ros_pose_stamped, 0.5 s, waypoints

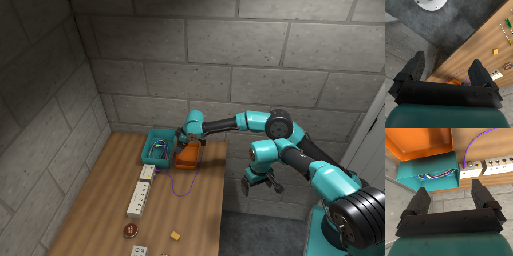R 865 -184 1011, 44 13 -89, -30 96 0, 89. L 422 -2 1125, -5 4 -100, 69 73 0, 94. Camera 374 652 2021, 32 -66 -68, -91 -42 -2
right_pose: {position: {x: 0.8654, y: -0.1836, z: 1.0105}, orientation: {x: -0.146, y: 0.961, z: 0.034, w: 0.233}}
right_gripper: {position: 0.0894}
left_pose: {position: {x: 0.4218, y: -0.0020, z: 1.1252}, orientation: {x: -0.370, y: -0.928, z: -0.011, w: 0.032}}
left_gripper: {position: 0.0940}

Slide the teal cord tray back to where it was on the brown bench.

right_pose: {position: {x: 0.8434, y: -0.1998, z: 1.0283}, orientation: {x: -0.147, y: 0.970, z: 0.032, w: 0.193}}
right_gripper: {position: 0.0936}
left_pose: {position: {x: 0.4229, y: -0.0019, z: 1.1253}, orientation: {x: -0.366, y: -0.930, z: -0.009, w: 0.033}}
